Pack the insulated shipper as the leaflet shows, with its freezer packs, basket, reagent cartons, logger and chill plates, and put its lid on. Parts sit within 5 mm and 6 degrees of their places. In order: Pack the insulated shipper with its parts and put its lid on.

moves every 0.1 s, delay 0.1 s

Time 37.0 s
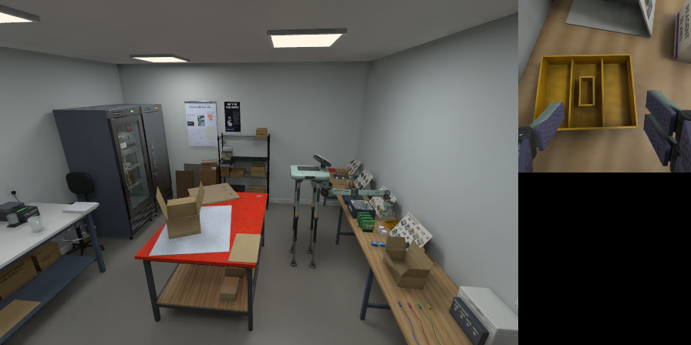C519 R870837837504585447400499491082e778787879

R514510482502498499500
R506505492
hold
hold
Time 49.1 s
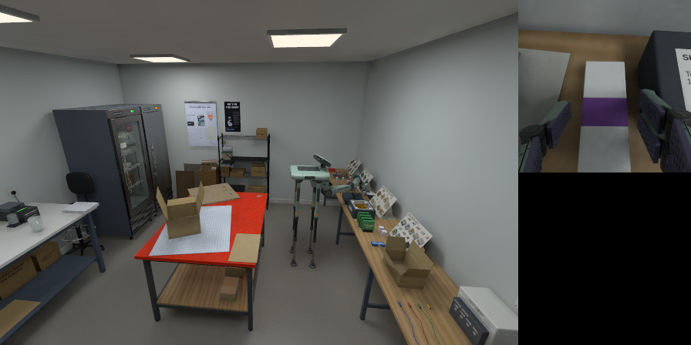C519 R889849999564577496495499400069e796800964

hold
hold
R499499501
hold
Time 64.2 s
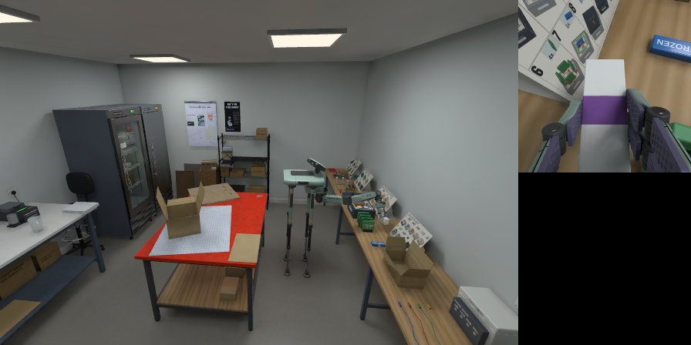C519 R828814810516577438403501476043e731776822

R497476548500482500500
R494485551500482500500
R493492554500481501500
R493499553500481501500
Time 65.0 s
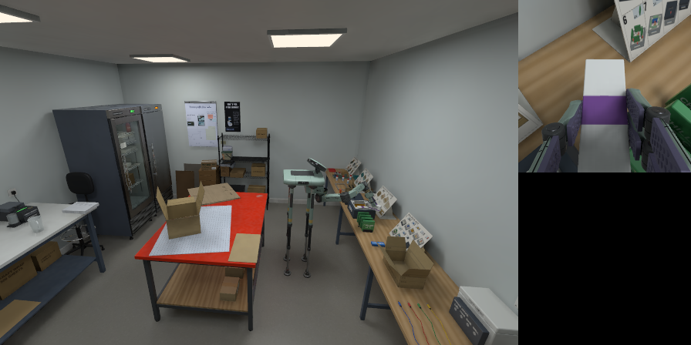C519 R822806854547577456431500428043e727772821

R491507556500481501500
R491507556500481500500
R491507555501482500500
R491507555501482500500
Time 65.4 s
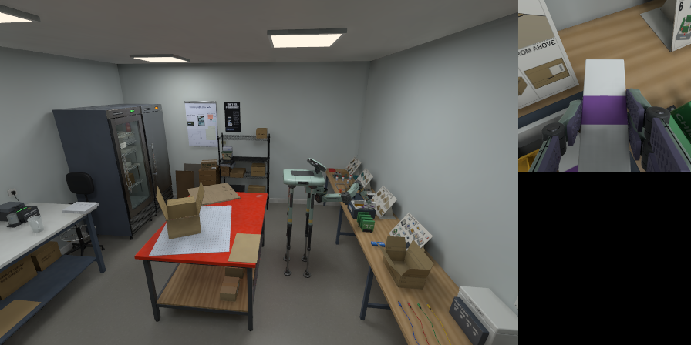C519 R818809879557576470454500411043e731773824

R491507555500483500500
R490507555500484500500
R490506555500485500500
R492505547501488500500
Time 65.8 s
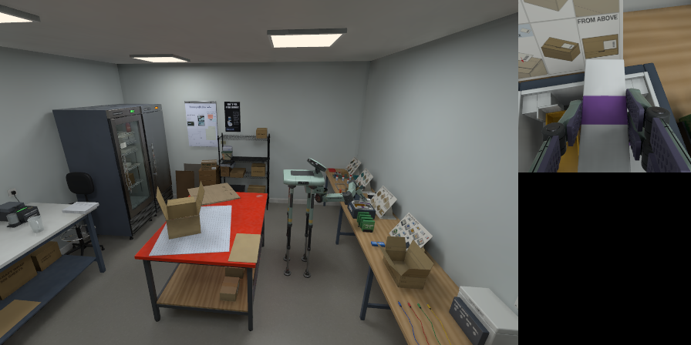C519 R813812903563576485477499403043e740773830

R493504539501491500500
R496502522501495500500
R498501507500498500500
hold
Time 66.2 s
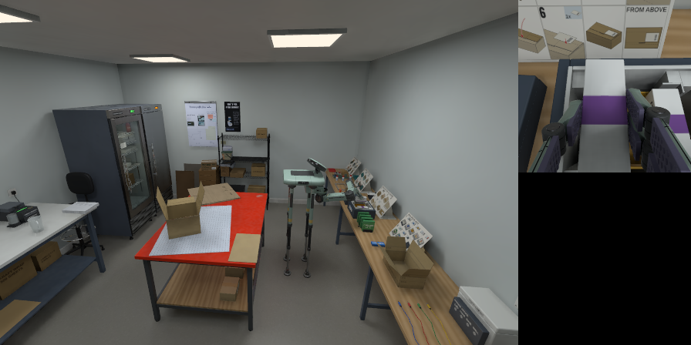C519 R811814916564576493488500401043e744773835

hold
R500509499500499500500
R500519498
R500525498
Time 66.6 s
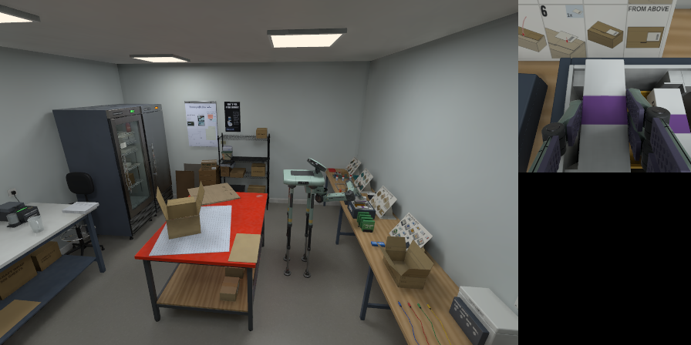C519 R811817916564577493490500401043e744775834

R499524499
R499520500
R500515500
R500511501
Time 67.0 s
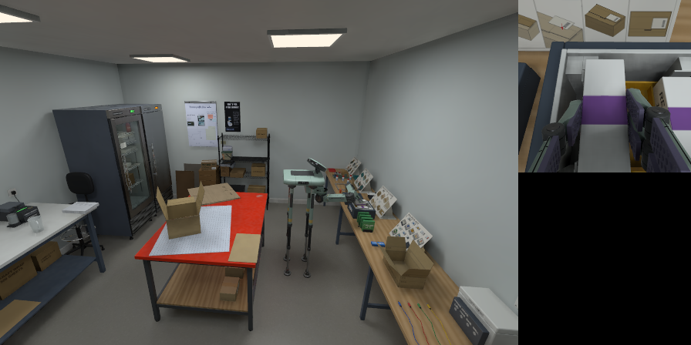C519 R811826915564576493489500401043e745779833

R500510502
R500512501
R500514500
R499512500
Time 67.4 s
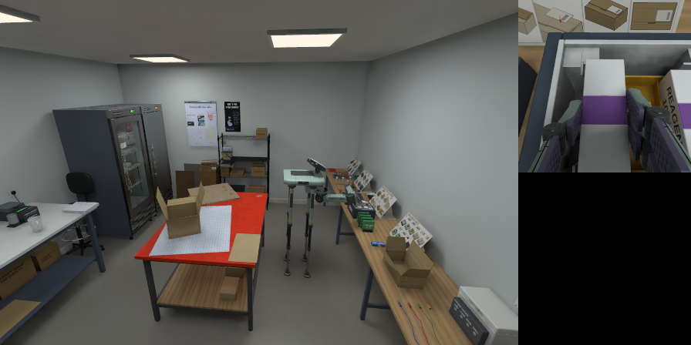C519 R811832916564577493489500401043e746781833

R499509500
R500505500
hold
hold
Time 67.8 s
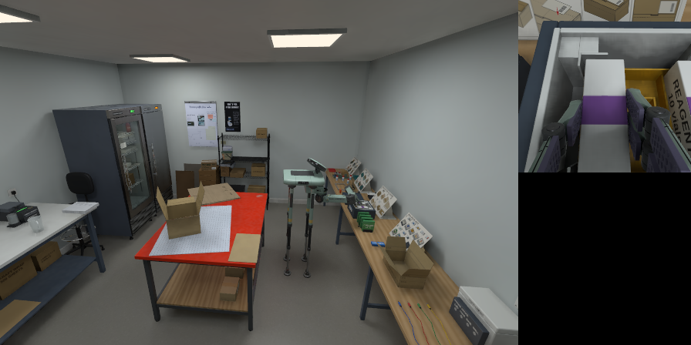C519 R811835916564577493490500401043e747782833

R500501500500500500510
hold
hold
hold
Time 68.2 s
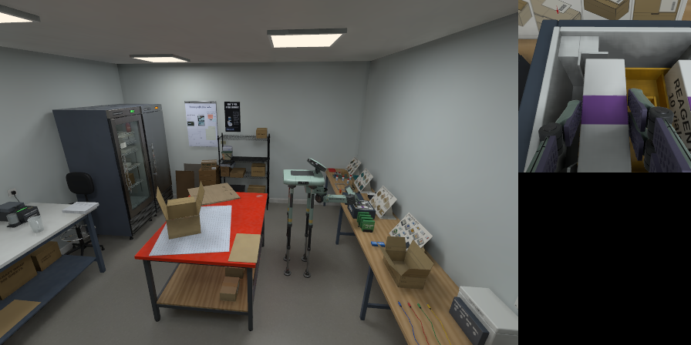C519 R811835916564577493490500401054e747783833

R500492500
R500478500
R500463502500497500495
R499453508500492500500
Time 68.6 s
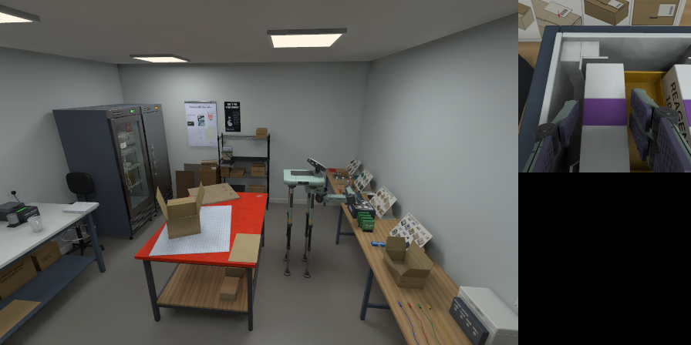C519 R811829916564577494490500400054e745779833

R498455520500489500500
R498463534500487500500
R498476546500485500500
R497489553500484499500
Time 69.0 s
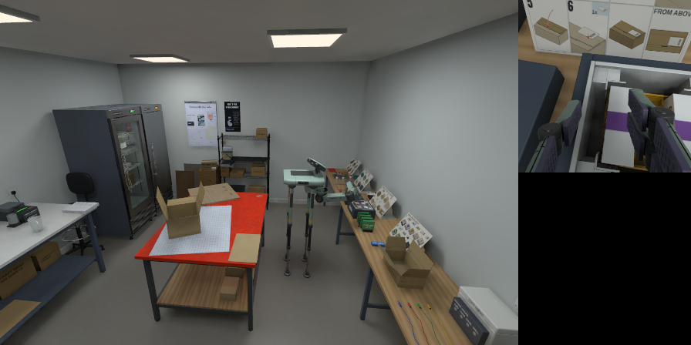C519 R810811927564577505508500400048e748773838

R496500555500484499500
R496506556500483499500
R496510556500482499500
R496511556501481500500
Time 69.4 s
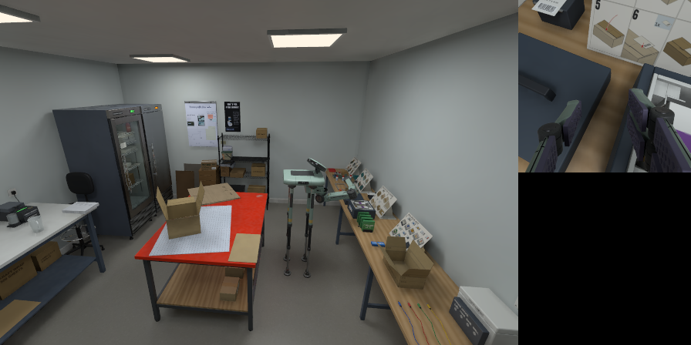C519 R808811951561576520532499405048e757774851

R496511555501481500500
R496511555501481499500
R496511556501481499500
R496510555501481499500
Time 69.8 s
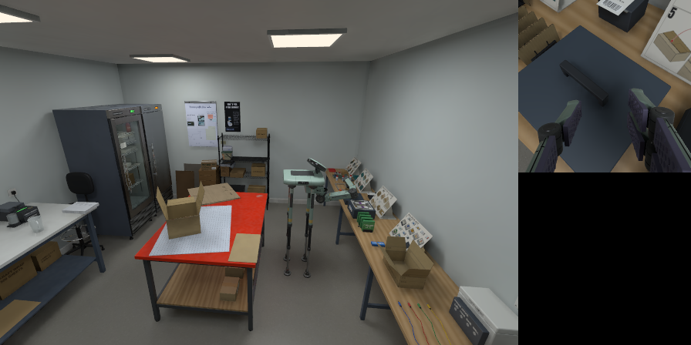C519 R806816975553576537557500418048e765779865

R496511555501481500500
R496511555501481500500
R496512554501481499500
R496511554501481499500
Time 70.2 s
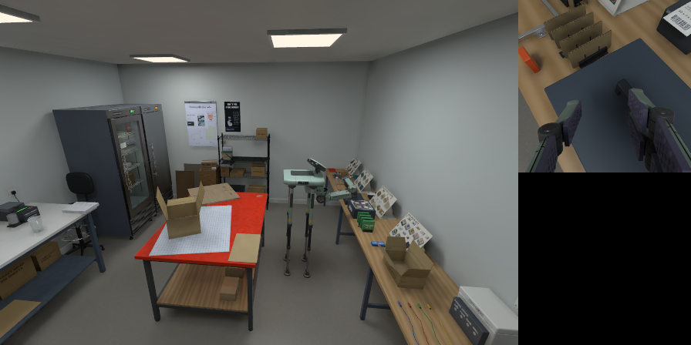C519 R804820999541576551578500437048e771786881

R495511555501481499500
R496511555501482499500
R496511556501483500500
R496511555501484500500
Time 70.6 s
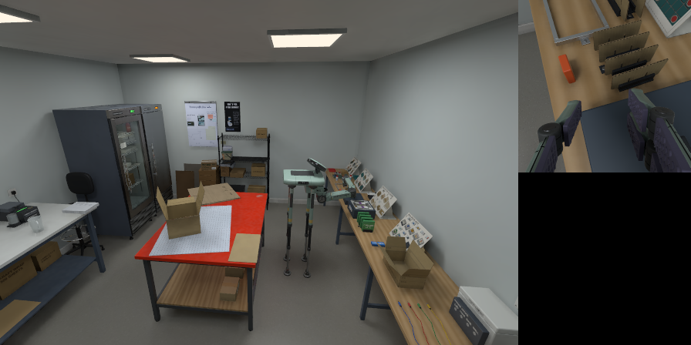C519 R802825999525575561592500461048e773793901

R496511554501485499500
R496511554501485499500
R497510550501487499500
R498509543501490499500
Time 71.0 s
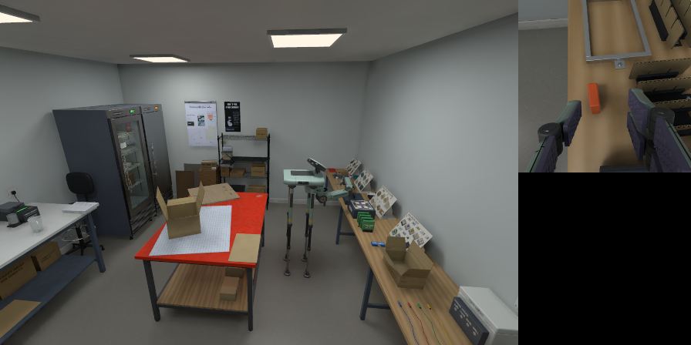C519 R800829999511575565599500484048e769798924

R498507530500494500500
R500503513500498500500
hold
hold
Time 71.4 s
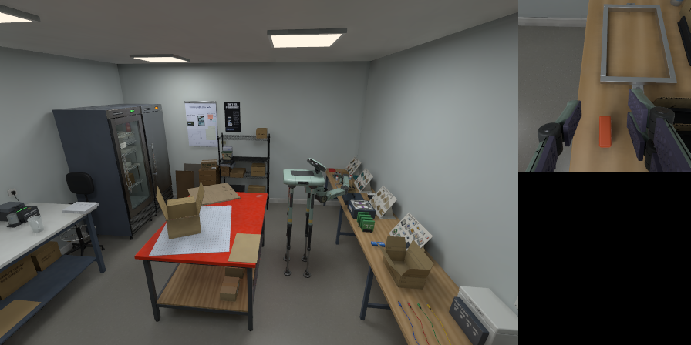C519 R799831999505575566600500492048e765800934

R500501499
hold
hold
R500511498
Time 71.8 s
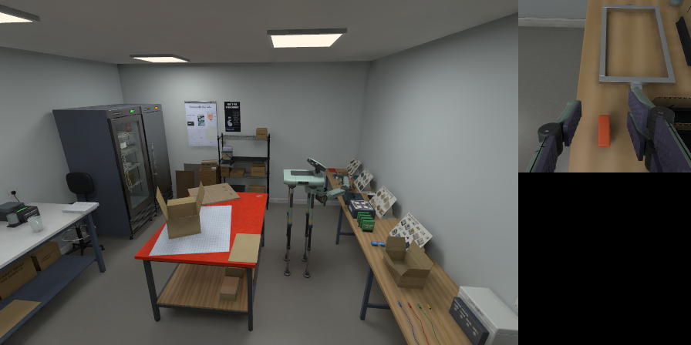C519 R799831999506575566600500492048e765800933

R499523496500499500500
R499529496
R499531497500499500500
R500529499
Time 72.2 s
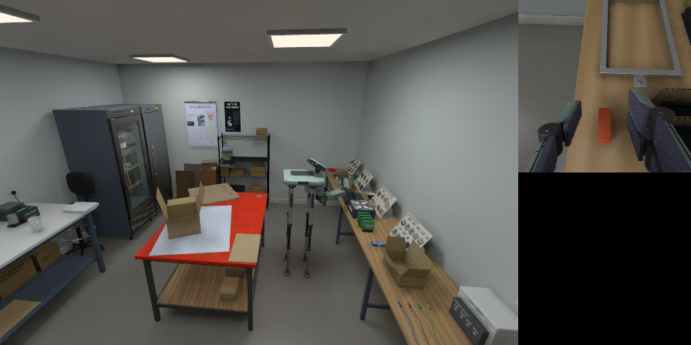C519 R799841999505575566600500493048e766806930

R500526500
R500520500
R500515500
R500507500
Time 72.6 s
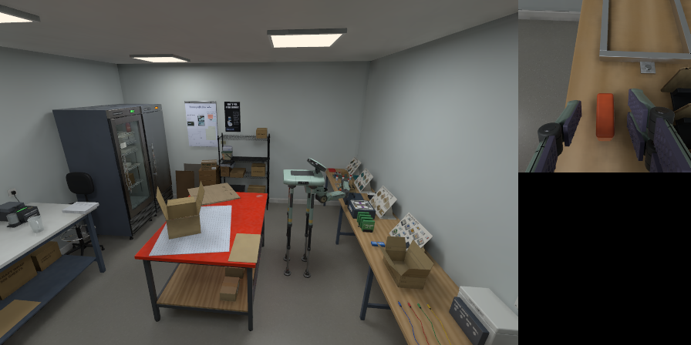C519 R799851999505575566600500493049e766811930

hold
hold
R500500500500500500460
hold
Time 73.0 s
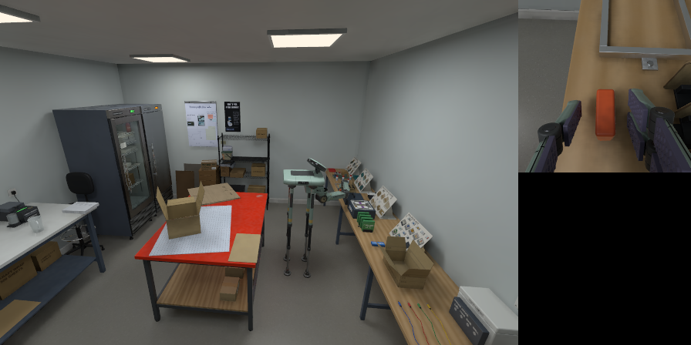C519 R799853999505575566600500493047e766811930

hold
hold
hold
hold
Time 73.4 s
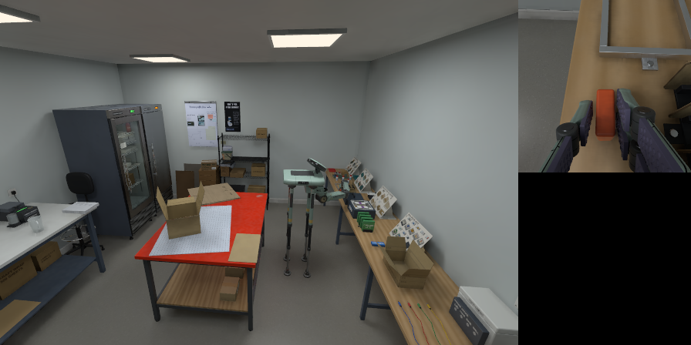C519 R799853999505575566600500493018e766811930

hold
hold
hold
hold
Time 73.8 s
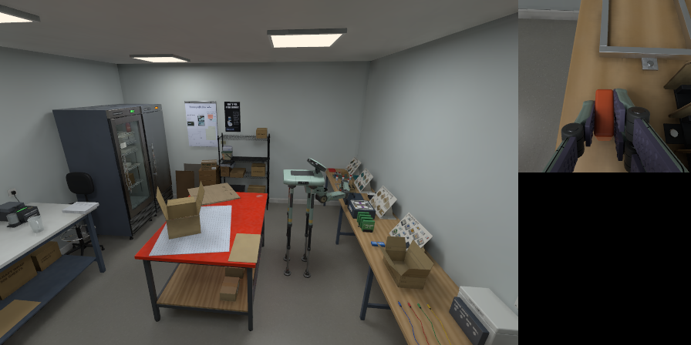C519 R799853999505575566600500493017e766811930

R500497500
R500485499500502500500
R500470497500504500500
R501458489500507500500
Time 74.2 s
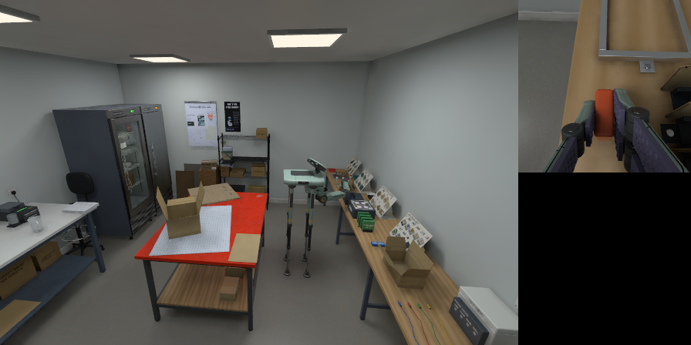C519 R799846999507575566599500490017e767807929

R502453479500511500500e508475478
R503457467500513500500e510475466
R503467458500513500500
R503476451500514501500
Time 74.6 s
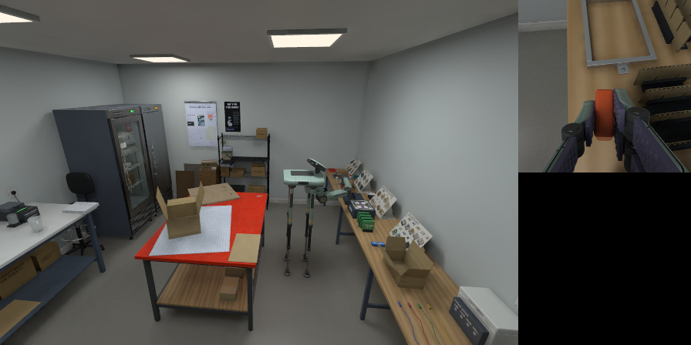C519 R800828999519574564596499472017e771796915

R503483447500515501500
R504489445500515501500
R505493444499516501500
R505495444499516501500
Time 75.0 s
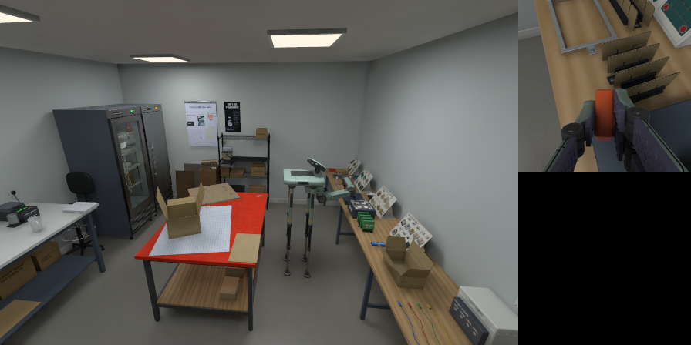C519 R802823999533574558587500451017e773789894

R504494443499517500500
R504494443499517501500
R504494443500518501500
R504494444500518501500
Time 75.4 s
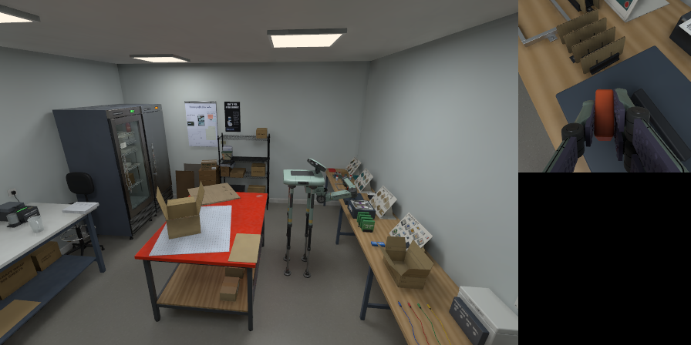C519 R803820994546574548572500430017e769783875

R505494443499518500500
R504494444499517500500
R504494444499517501500
R505494443500518501500
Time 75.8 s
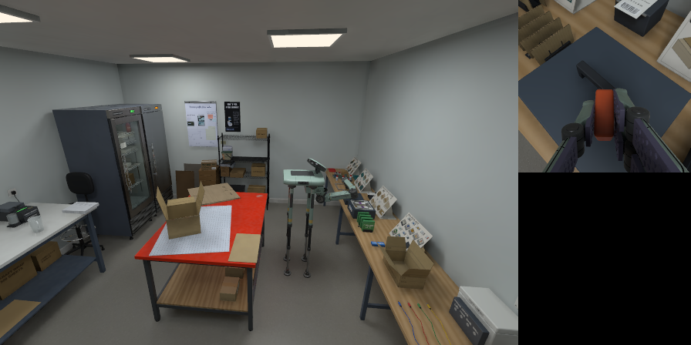C519 R805817970557574534551500414017e763778859

R504494444500517501500
R504494444499517500500
R504493442499517500500
R504494442500517501500
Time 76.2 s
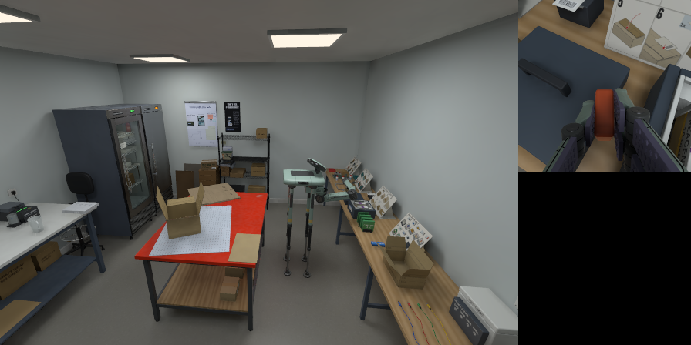C519 R807814945564574519528500404017e753775845

R504494443500516501500
R504494443499515500500
R504494444499514500500
R504498443500514501500
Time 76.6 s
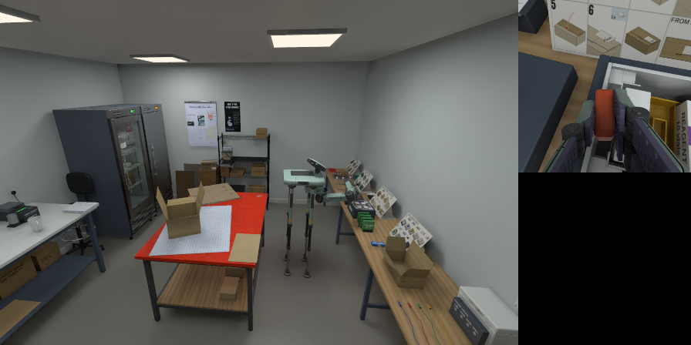C519 R809812921567574504506500400017e742775832

R504503446500513501500
R503511459500511500500
R501517476499508500500
R501513489499504500500
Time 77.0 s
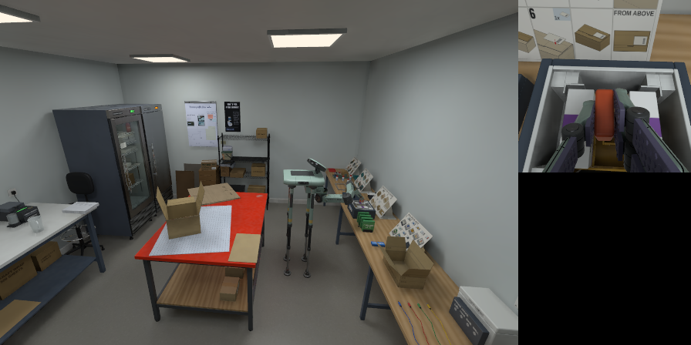C519 R810816903566575494490500400017e734777824

hold
hold
hold
hold
hold
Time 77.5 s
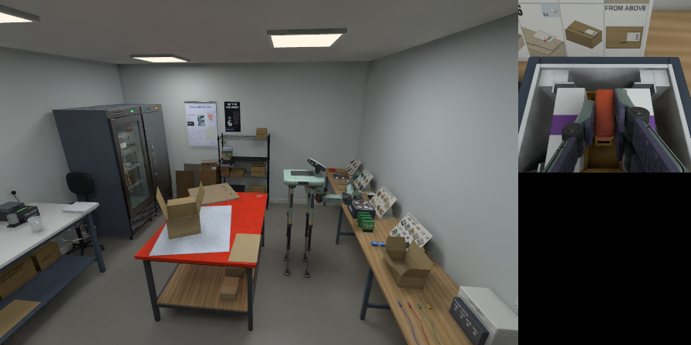C519 R810817902566575493489500401017e734778824

R500510501
R501521501
R501527501
R500528501
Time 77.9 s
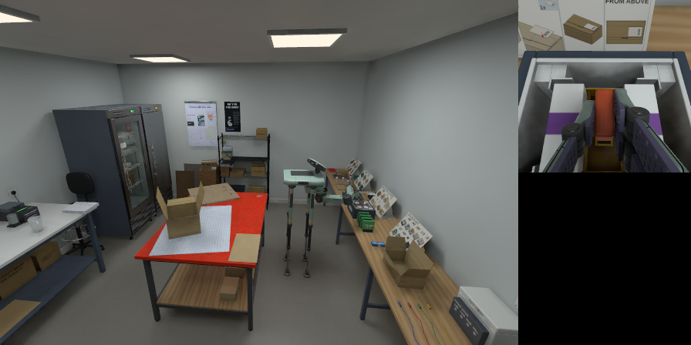C519 R810824903566575493489500401017e735781823

R499523500
R499517500
R500512500
R500509500
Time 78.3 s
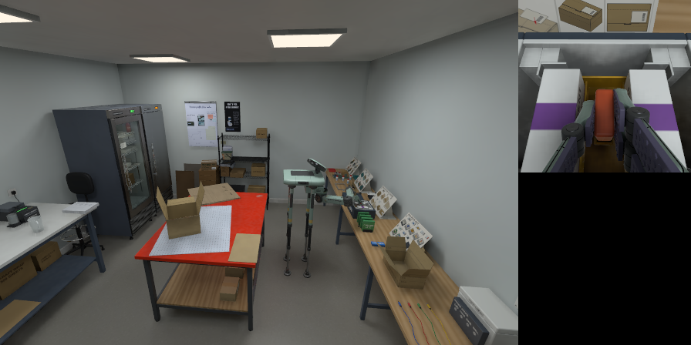C519 R810833903566575493489500401017e736784823

R500510500
R500511500
R500510500
R500507500
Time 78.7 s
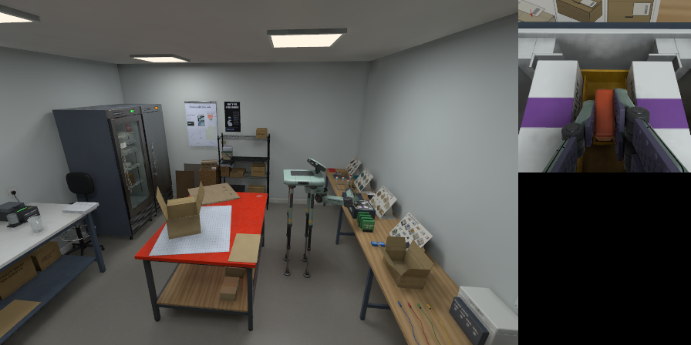C519 R810837903566575493489500401017e737787823

hold
hold
R500501500500500500510
R500501500500500500508
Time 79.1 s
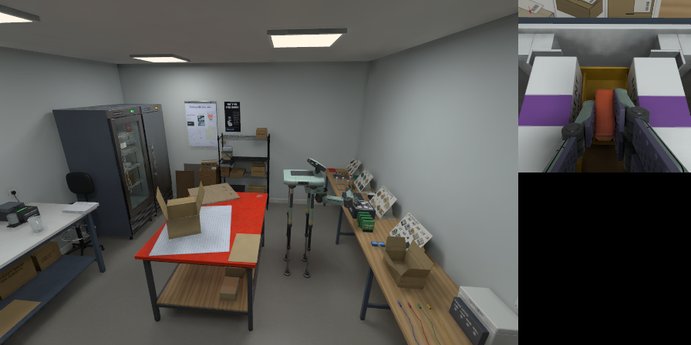C519 R810838903566575493489500401017e737787823

hold
hold
R500498499
R500488499
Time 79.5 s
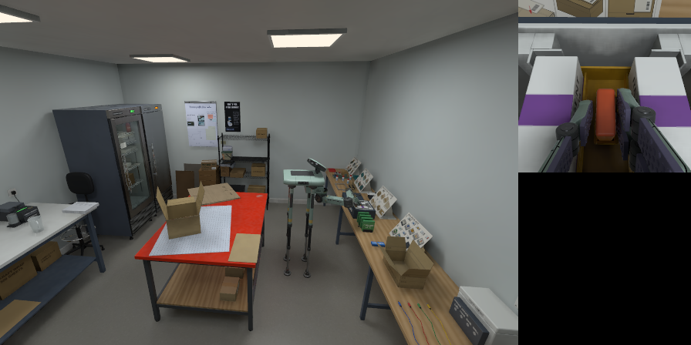C519 R810838903566575493489500401025e737787823

R500475500
R499461499
R499454496500500501519
R496454487
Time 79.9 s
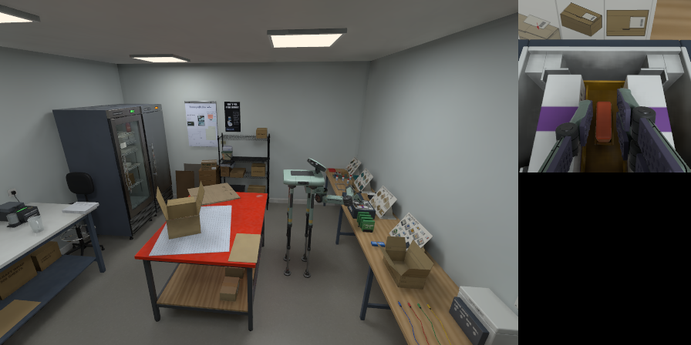C519 R810823902566575493489500401026e734780823

R493459476500500502500
R490471466
R488482457500500502500
R486493453501500502500
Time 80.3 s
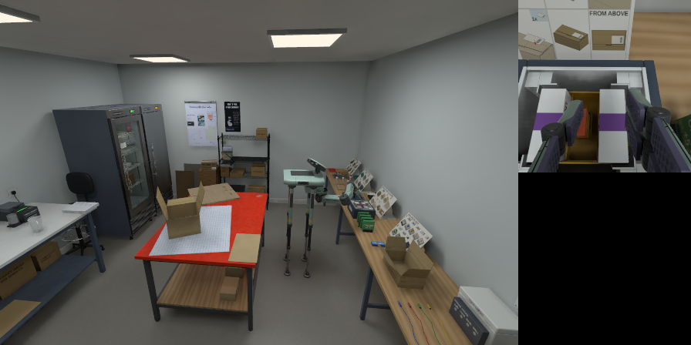C519 R806809888564577493490500401044e721779816

R486500453501500502500
R486506452500500503500
R486508452500500503500
R486509452500500503500
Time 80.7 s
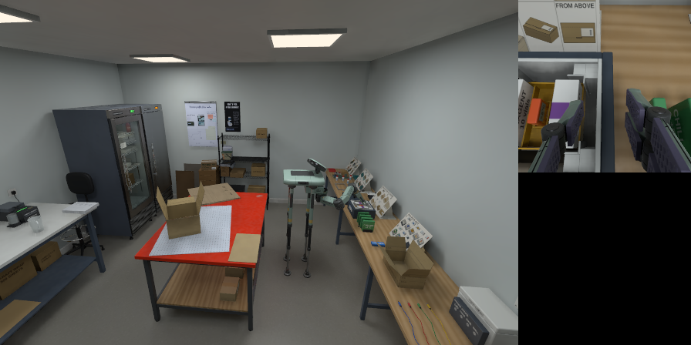C519 R799810867561579495490501400044e703787807

R487508454
R489506463499500502500
R492504475
R496502487500501501500
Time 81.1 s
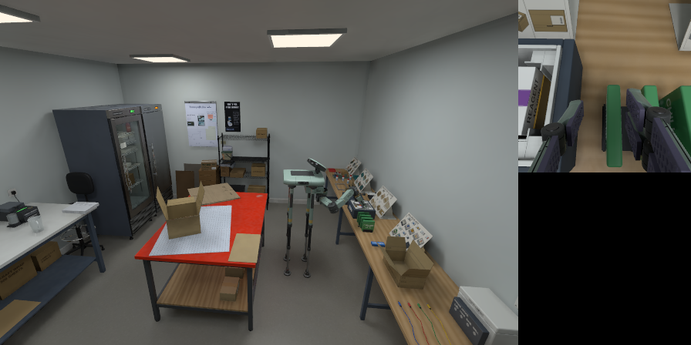C519 R795813851559581495491500400044e690794804

R499501495
hold
hold
hold
hold
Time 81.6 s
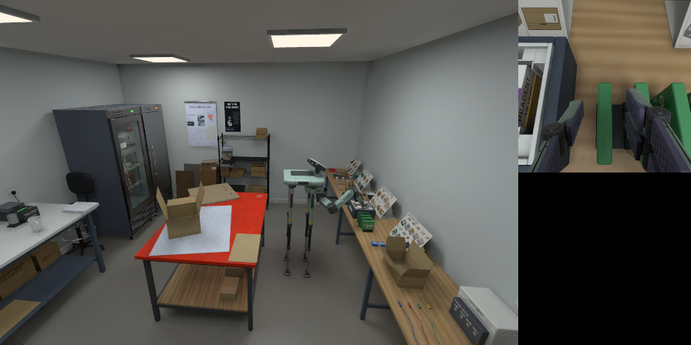C519 R795813850559581494490500401044e689794804

R500516500
R500532500
R501537500
R500535500
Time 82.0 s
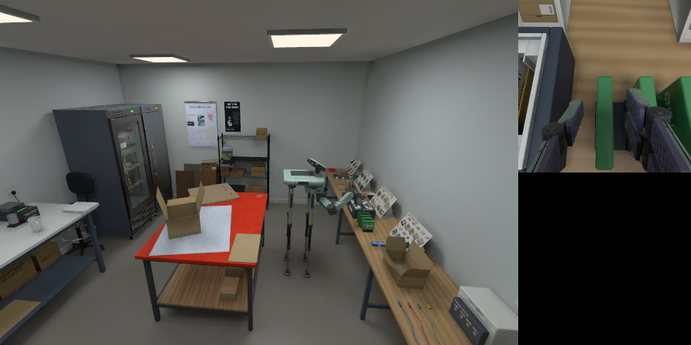C519 R795824850558581494490500401044e688800803

R500526500
R499518500
R500510500
hold
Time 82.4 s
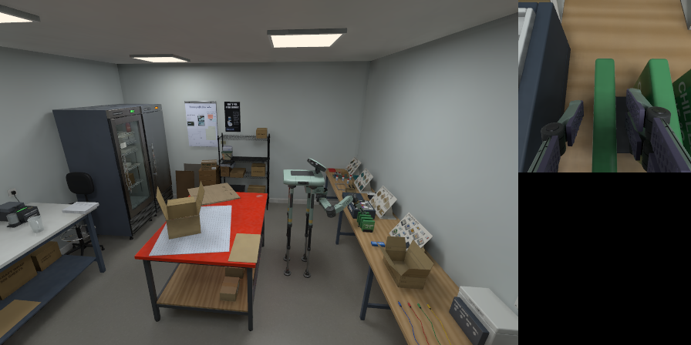C519 R795833850559581494490500401044e687805803

hold
hold
R500500500500500500466
hold
hold
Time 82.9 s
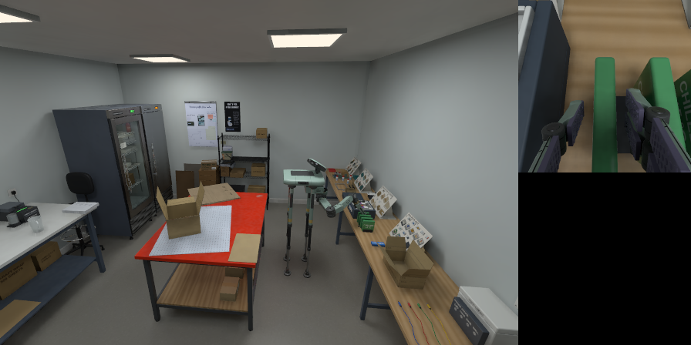C519 R795833850559581494490500401038e687805803

hold
hold
hold
hold
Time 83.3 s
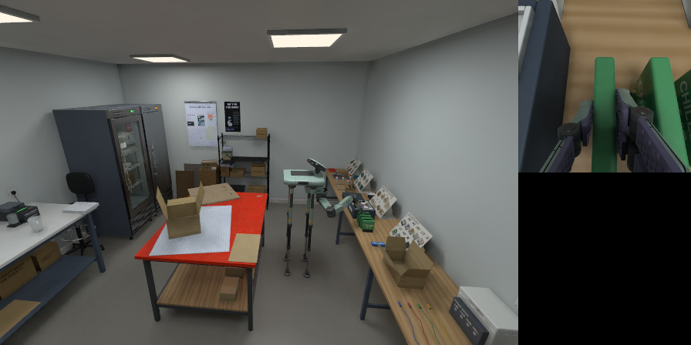C519 R795833850559581494490500401022e687805803

hold
R500493500
R500481500
R500466501
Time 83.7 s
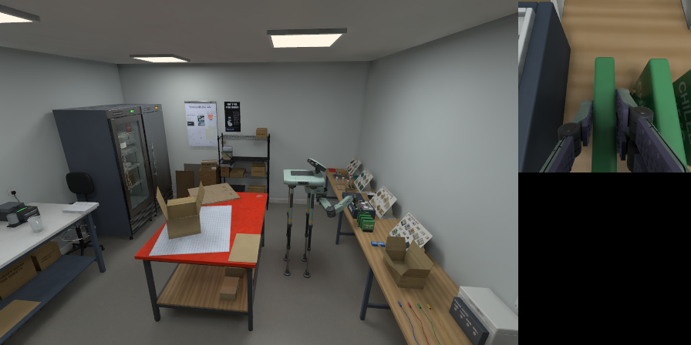C519 R795830850558581494490500401022e687803803

R500454502
R501449505
R502449509
R504451517
